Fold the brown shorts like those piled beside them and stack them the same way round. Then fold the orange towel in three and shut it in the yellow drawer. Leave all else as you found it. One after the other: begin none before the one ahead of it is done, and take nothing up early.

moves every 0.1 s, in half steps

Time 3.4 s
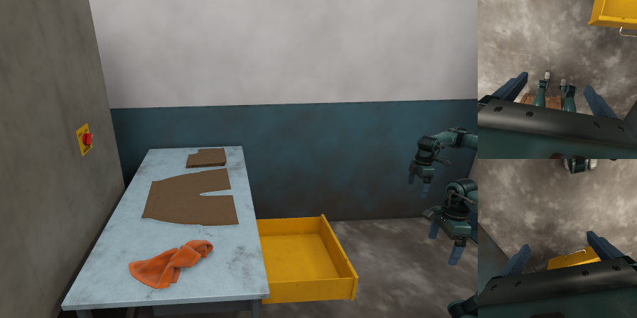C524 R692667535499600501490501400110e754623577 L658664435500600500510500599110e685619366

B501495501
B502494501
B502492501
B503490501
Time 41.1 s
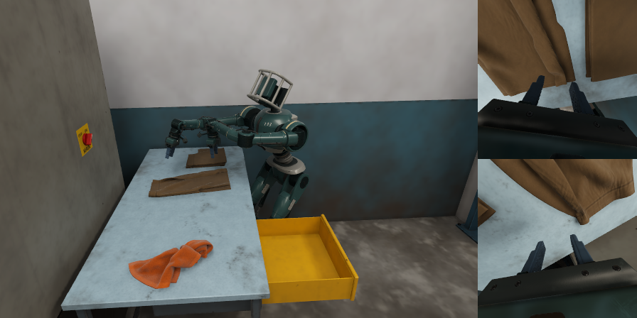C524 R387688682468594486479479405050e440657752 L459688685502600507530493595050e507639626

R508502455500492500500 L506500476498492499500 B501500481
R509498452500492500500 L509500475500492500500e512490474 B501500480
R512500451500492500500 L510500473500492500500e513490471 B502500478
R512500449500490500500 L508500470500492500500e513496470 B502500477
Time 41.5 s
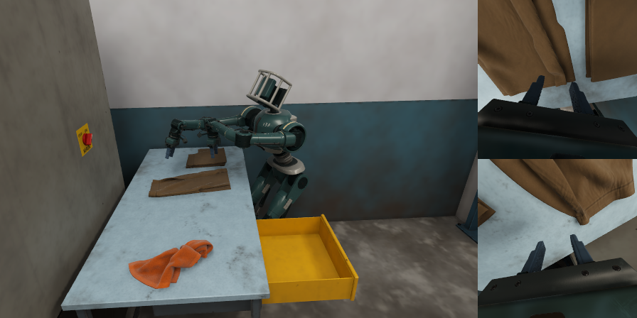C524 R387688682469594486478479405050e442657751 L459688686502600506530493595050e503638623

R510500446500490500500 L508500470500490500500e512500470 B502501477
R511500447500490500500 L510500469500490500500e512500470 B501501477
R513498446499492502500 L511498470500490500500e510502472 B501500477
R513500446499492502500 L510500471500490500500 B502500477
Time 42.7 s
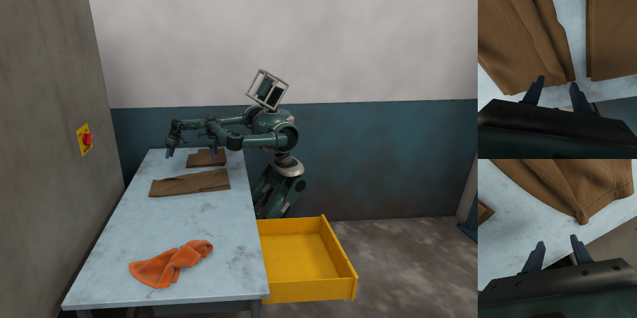C524 R387688682469594486479479405050e450653746 L459688686503600506530493595050e492639616

R506500477500496500500 L503500486500496500500 B501500490
R504500482500496500500 L501500490 B501500492
R501500490 L502500494500498500500 B500500495
hold
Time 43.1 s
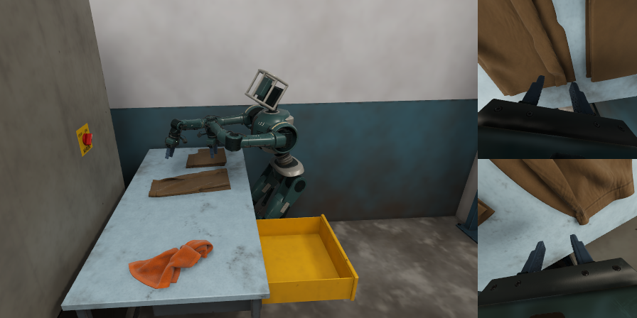C524 R386688682469594486479479405050e451653746 L459688686503600506530493595050e491639615

R501500498
L500500500
R500500500
hold
hold
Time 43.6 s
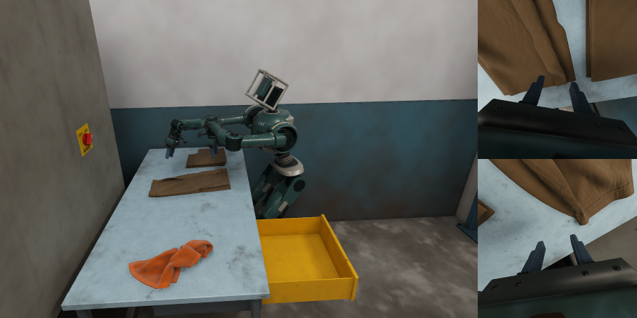C524 R387688681469594486479479405050e451653745 L459688685502600506530493595050e491639615

R501500498500500500460 L500500500500502500540
R502500486502496501460 L500502494500508500540
R507502473503492503460 L500506487499514502540
R509506459505486504463 L500512481497522501540
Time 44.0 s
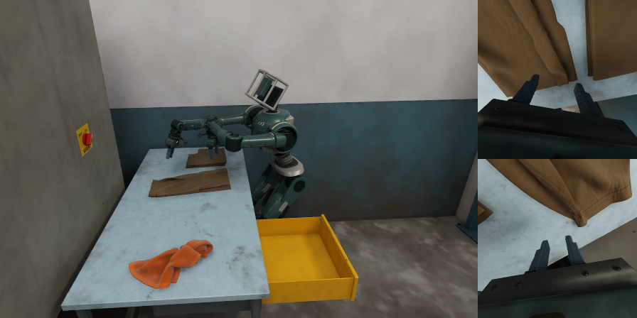C524 R387688678468594486482480404028e451652743 L459689684502600506535493593074e491640614

R511510453507484504500 L499516477497528501500
R511512451507484504500 L500518475497530503500
R511516453506484506500 L500522475497530503500
R510520455506482506500 L499524477497530501500
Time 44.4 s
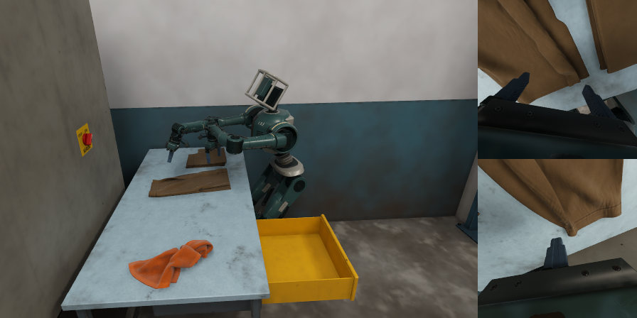C524 R390691668467593487494485401000e453652734 L459693679502600503555496583105e493642611

R509524457507482504500 L499526477497530501500
R509524459505484504500 L499528477497530503500
R510526461505484504500 L501530477497530503500
R509528465507482504500 L498530479497530501500
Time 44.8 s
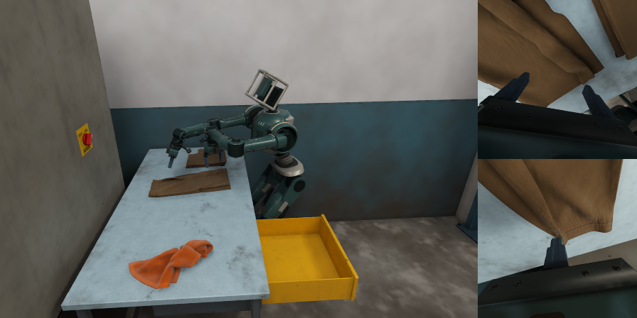C524 R392696659465593487508489401000e456653725 L459699674501600501573499568105e495645608

R508530467506482506500 L498532479497530501500
R507532471506484508500 L501536477499530502500
R507536473506486508500 L501538477499530502500
R508542473506486508500 L500542479500530500500e508512488
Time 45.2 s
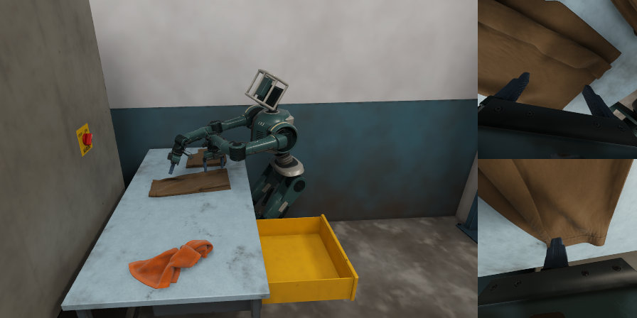C524 R393702653463592488519495402000e460655719 L458706669500600500585500552105e497649604

R507548477505486510500 L502546482500528500500
R503540484504488508500 L500536485500522500500
R504526489503492505500 L501524490500516500500
R502514494501496503500 L500514494
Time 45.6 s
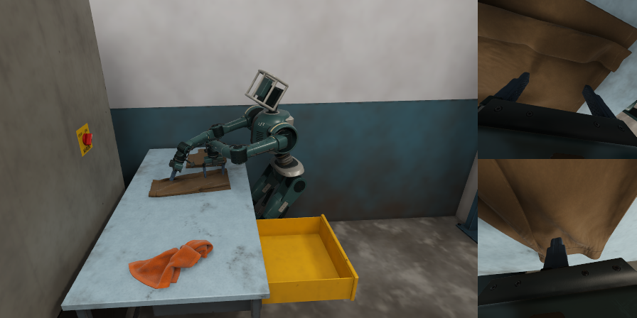C524 R394712649458590487529500404000e462659716 L459715665500600500594500534105e498652602

R501504498 L501506498500502500500
L500500500
hold
hold
hold
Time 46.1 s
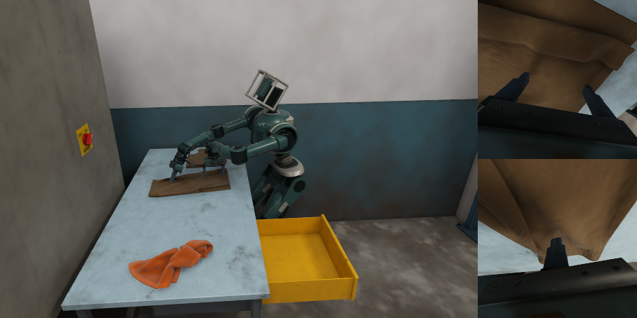C524 R394712648458590487530500405000e462660716 L459715665500600500594500533105e498652602

R499512502 L496510505
R498522506 L494518511
R497526510 L491518520
R495518515 L489512528499500502500
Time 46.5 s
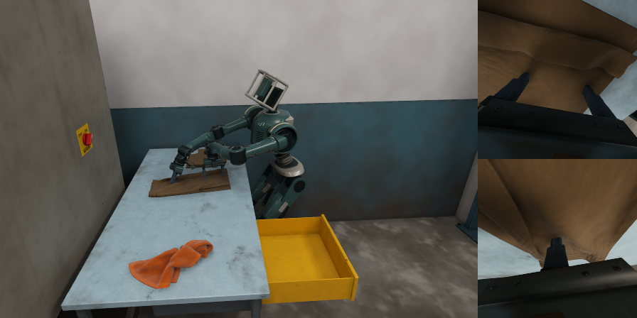C524 R394716649458590487530500404000e462662717 L457718667500600500594500533105e497654605

R493510523 L490506532
R490504531 L490502537
R490502537 L487500540
R489502541 L487500542
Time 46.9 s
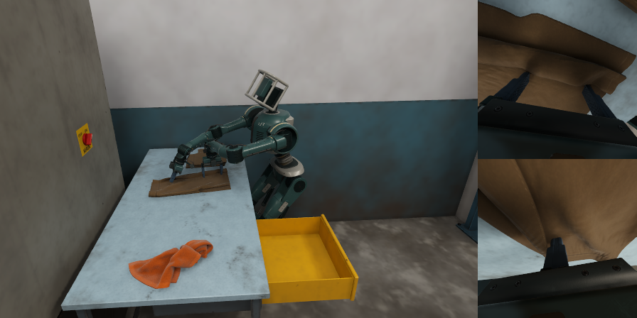C524 R392717657458590487530500405000e458663724 L455719676500600500594500533105e493655612

R489502543 L487500542
R489502541 L487500540
R490500539 L487500540
R490500539 L487500540
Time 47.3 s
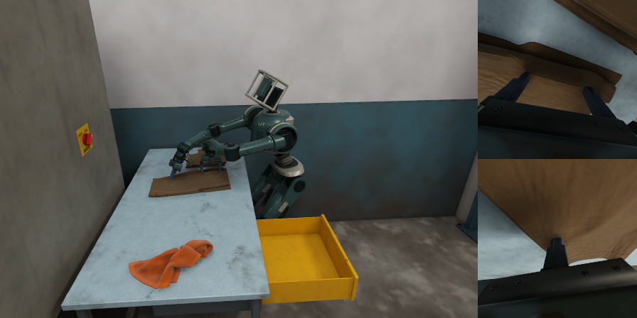C524 R390718665458590487530500404000e455664734 L452719684500600500594500533105e489656620

R490500539 L487498540
R490500537 L489498536e488492538
R492498531e496506526 L493500529
R493500521 L496500520
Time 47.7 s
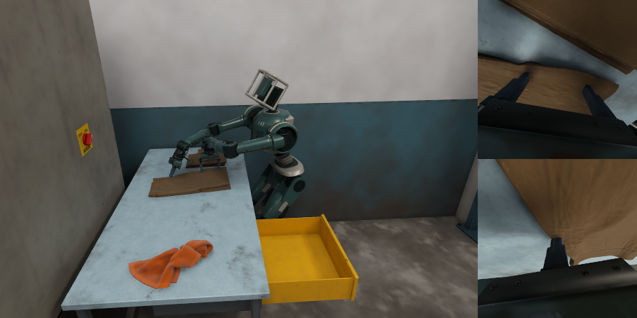C524 R388717673458590487530500404000e453665742 L450719693499600499594501533105e487655628

R497502510 L497500510
hold
R500498500
L500500500
R499496502500502500540 L500496500500500500490
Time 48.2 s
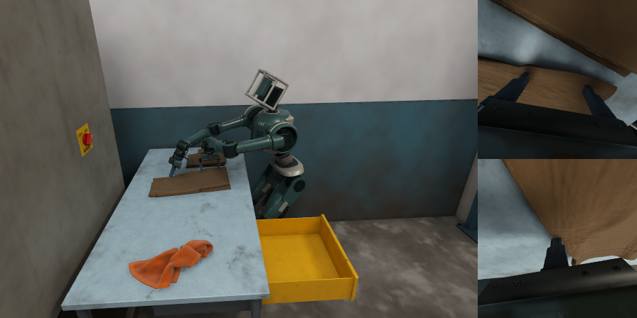C524 R387717674458590487530500404000e453665743 L449719693499600500594501533105e487655629

R499478504501506498540 L499476497
R499458508499510496540 L498456493501502498500
R500452513500518494540 L497450484501504498500
R501456517501526492540 L497456476
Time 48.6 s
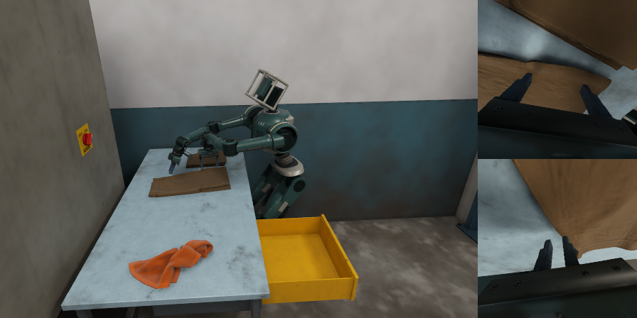C524 R387711675459591489524499403021e452662743 L449712692500600500595500532095e487652627

R505464516501530492540 L496464467500504500500
R508470515501530492540 L492470458500506500500
R508476515499530489540 L490474451
R510478516499530489540 L489478448500504500500
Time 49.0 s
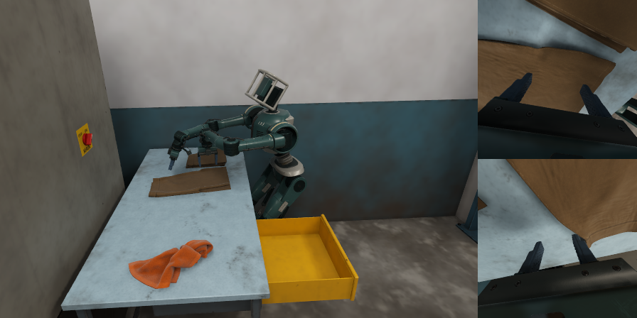C524 R389703679465594499499498400061e452657741 L447704683500600500596500529095e489648620

R512482514501530492532 L490482446500504500500
R512484514501530492500 L489484442500504500500
R513488512499530489500 L489488442500504500500
R515492511499530489500 L490492446500504500500
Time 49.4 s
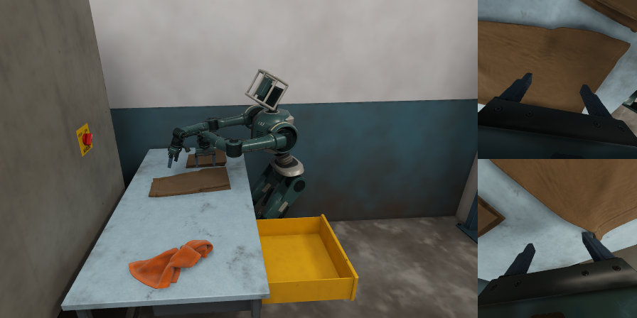C524 R391700682471596505479499402093e452655739 L445701672500600501597500526095e492647612

R515496511499532491500 L488496450498504499500e513492473
R516498509499530491500 L489498455498504499500e512492476
R520500509498530493500 L489500457500504500500e511498478
R525502508495530494500 L489502457500504500500e510502480
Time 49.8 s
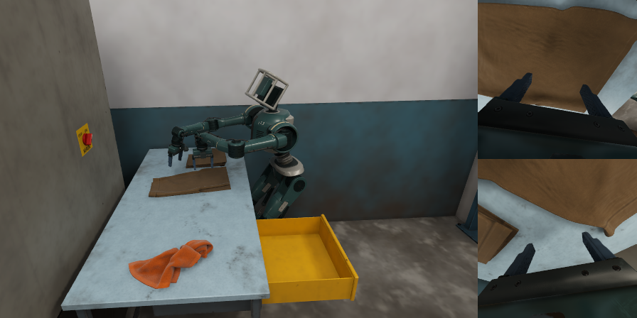C524 R395699684480597510454499411093e452654738 L443700660500600500597500522095e495646607

R529502509495532494500 L486502458e510500482
R531502508495532494500e500520515 L486502458500502500500e509498484
R534502505495530494500e500520515 L488502458500504500500
R536504505496530492500 L487502460
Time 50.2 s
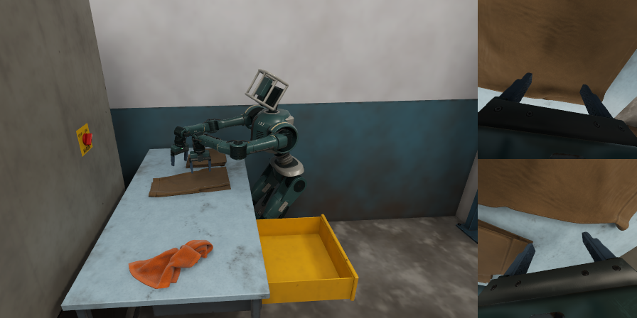C524 R402700686486599510434498425093e452658741 L440700651500600501598499520095e497646603

R538502506496530492500 L486502464500504500500
R541504503495530494500 L487504467
R540504500494532494500 L489504469498504499500
R540504500494532494500e497502522 L491504474
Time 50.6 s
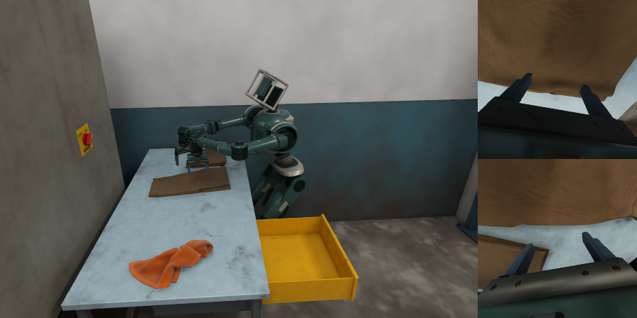C524 R411700686493599508418499443093e452661745 L437701644501600500598499517095e499646601

R539506497495530494500e495490522 L492506479499502502500
R537506495495530496500e496494518 L493506481499502502500
R538510491493530496500e500508515 L493510483500504500500
R541514490493532496500e501510517 L495512484
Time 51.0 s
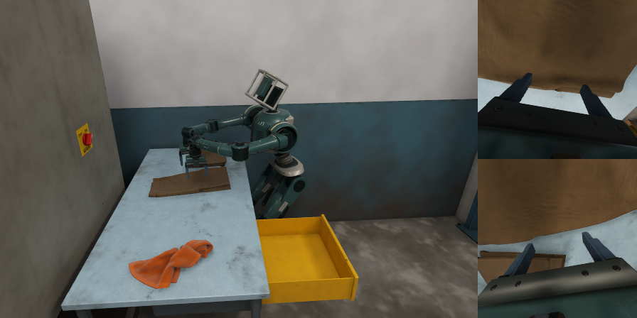C524 R418701685497600505408499460093e451661750 L436702640500600500599500516095e499647600

R540516487495532496500e500504513 L496516486500502500500
R540516487494530498500e500506513 L495516488500502500500
R531514489494524498500e501510509 L495514494500502500500
R521510492497516497500e503514503 L496510499500502500500
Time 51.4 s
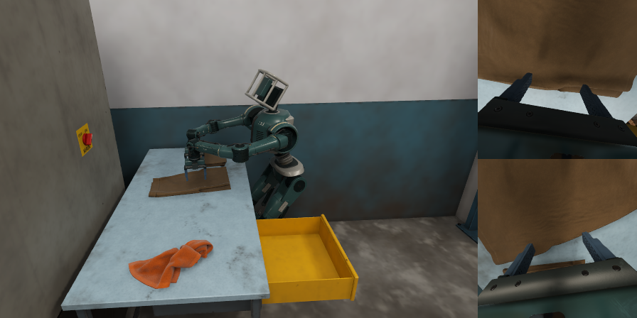C524 R427705683499600501402500482093e452663752 L435705637500600500599500514095e500649600

R510504495498508499500
hold
hold
R499500502 L500500500
R500502500 L500502500
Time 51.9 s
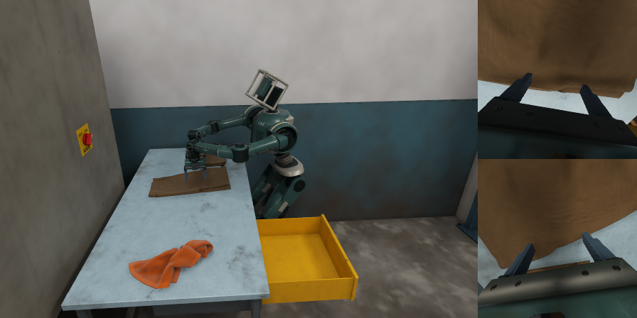C524 R429706682500600500401500487093e452664752 L435706637500600500599500513095e500649600

R500512500 L500512500
R500526500 L499526502
R502542501 L501540504
R502548501 L501548504500502500500
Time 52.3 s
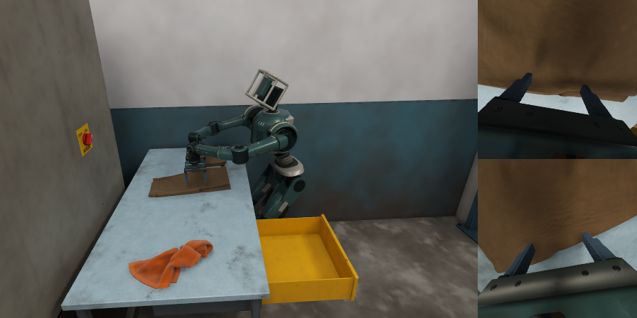C524 R429710682500600500401500487093e452666753 L434710637500600500599500513095e499652600

R500542500 L499542504
R500528500 L499528502499500502500
R502516501 L499514502
R500504500
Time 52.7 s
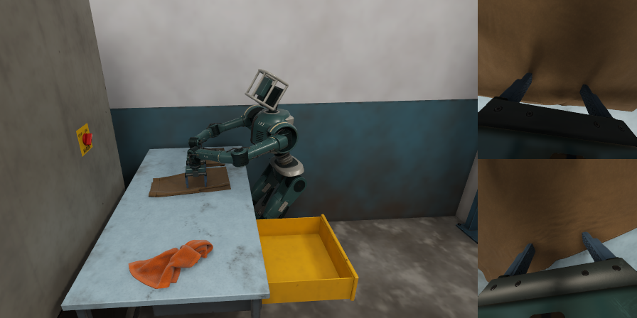C524 R429718682500600500401500487093e453669753 L434718638500600500599500513095e499655601

hold
hold
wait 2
R500504500 L500502500
R500510500 L500508500
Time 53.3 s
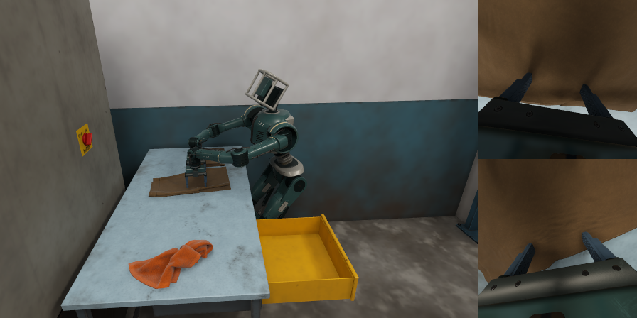C524 R429718682500600500401500487093e453669753 L434718638500600500599500513095e499655601

R500512500 L500514500
R500510500 L500512500
R500510500 L502508501500500500497
R500510500501500498500 L500510500500500500508
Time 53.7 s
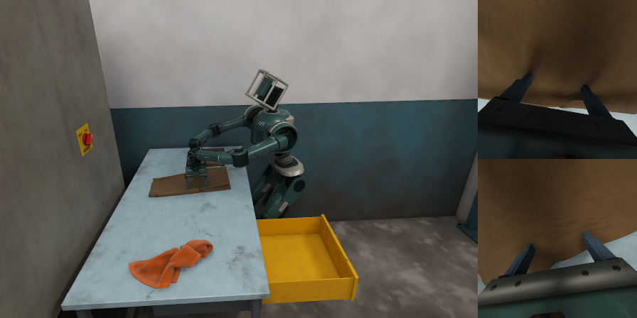C524 R429720682500600500401500487093e454670753 L434720638499600500599501513094e499656601

hold
hold
hold
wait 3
R500508500501500498490 L500508500500500500490
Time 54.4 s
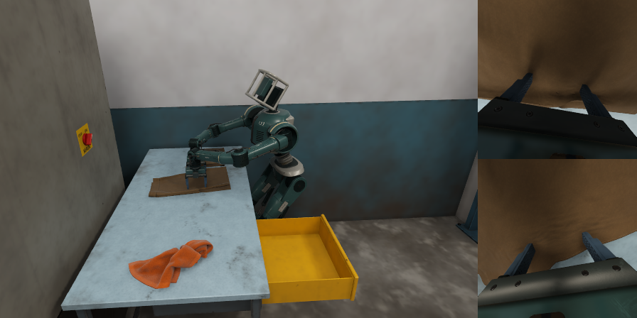C524 R429720682500600500401500487093e454670753 L434720638500600500599500513093e499656601

R500508500501500498490 L500508500500500500490
R500510500501500498490 L500508500500500500490
R502510501501500498490 L500508500500500500490
R502508501501500498490 L500510500500500500490
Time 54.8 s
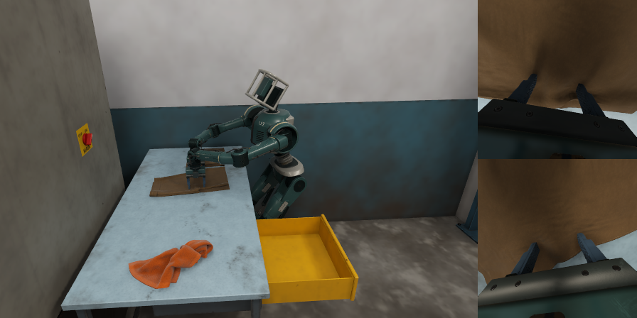C524 R429720682500600500401500487075e454670753 L434720638500600500599500513075e499656601

R502508501501500498490 L500510500500500500490
R500510500501500498490 L500508500500500500490
R500510500500500500490 L500508500500500500490
R501510503500500500490 L501510498500500500490
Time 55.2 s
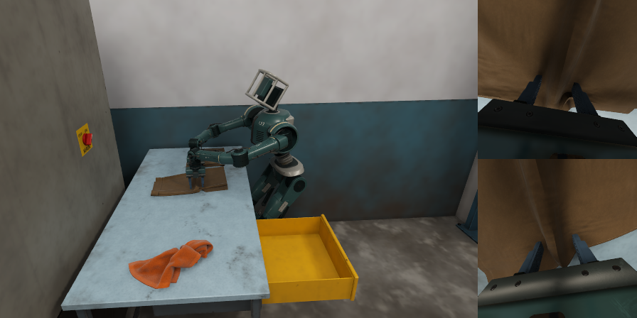C524 R429720682500600500401500487056e454670753 L434720638499600500599501513057e499656601

R501510503501500498490 L501508498500500500490
R499510502501500498490 L501508498501500498490
R500510500501500498490 L500510500501500498490
R499510502501500498490 L500510500500500500490
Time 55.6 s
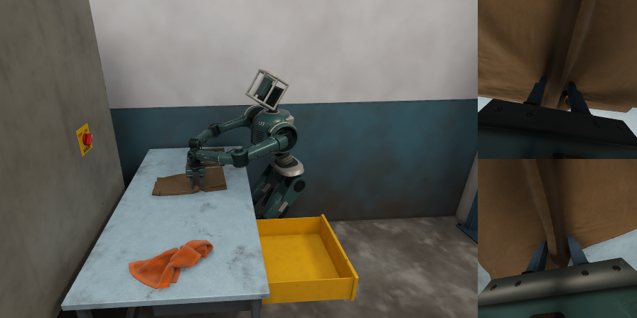C524 R429720682500600500401500487038e454670753 L434720638500600500599500512039e499656601

R499508502501500498490 L500508500500500500490
R499510502500500500490 L500510500500500500490
R499510502500500500490 L500510500500500500490
R499510502503500499490 L500508500500500500490
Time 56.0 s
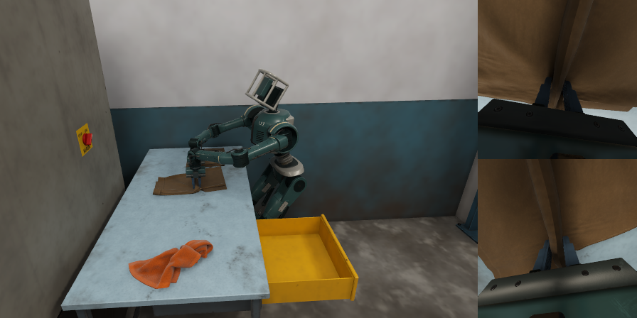C524 R429719682500600499401500487022e454670753 L434720638499600500599501512024e499656601

R497510501503500499490 L501510498501500498490
R499510502500500500491 L499510497501500498490
R499512502500500500492 L498508499500500500493
R499510502501500498492 L498508499498500499493
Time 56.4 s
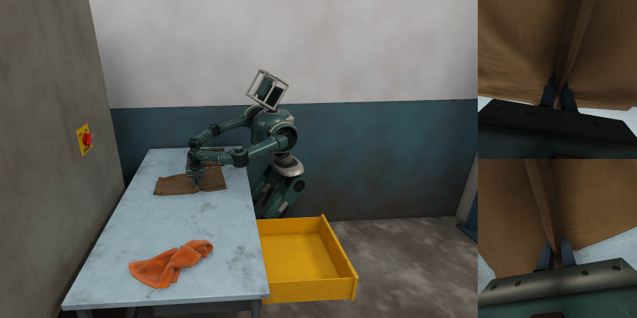C524 R429719682500600499401500487015e453670753 L435720638500600500599500512013e499656601

R499510502501500498493 L498510499500500500494
R497510501500500500493
hold
L501508498
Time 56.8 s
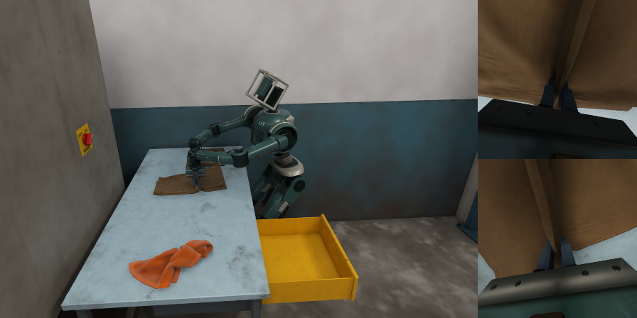C524 R429719682500600499401500487014e453670753 L434720638500600500599500512012e499656601

hold
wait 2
L498510499
hold
hold
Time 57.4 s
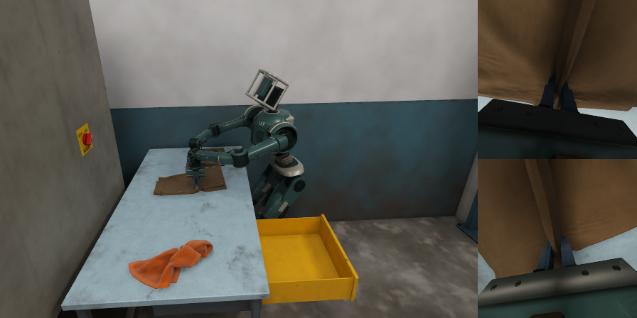C524 R429719682500600499401500487014e453670753 L434720638500600500599500512012e499656601

hold
hold
hold
L501508498
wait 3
R497496501502502501500 L498494499
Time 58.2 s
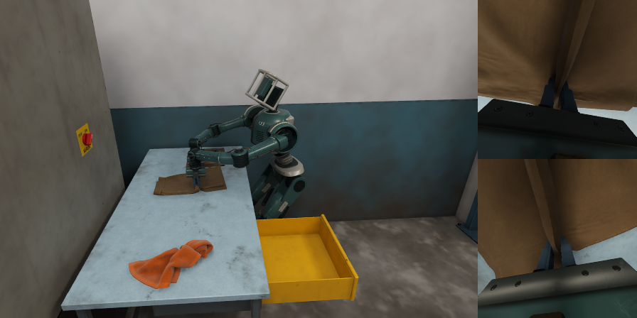C524 R429719682500600499401500487014e453670753 L435720638499600500599501512012e499656601

R497480501 L498478499
R497460501 L498458499498498499500
R497444501 L499442497
R500440500 L498436499
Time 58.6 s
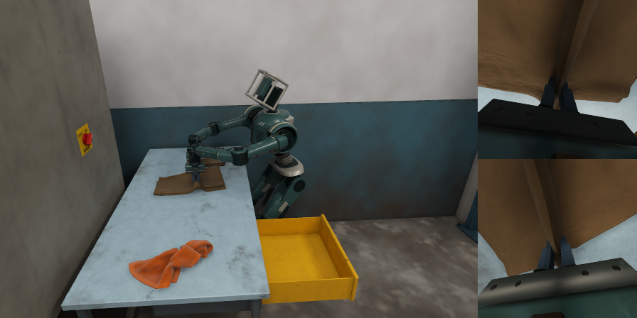C524 R428711682500600500401500488013e452666753 L434711638500600500599500513012e499653601

R500438500502500501500 L500436500
R498436499502500507500 L498436499498500506500
R496436501500500515500e492460506 L496436499498500514500e510464482
R496436501498500520500e493450517 L496436501498500520500
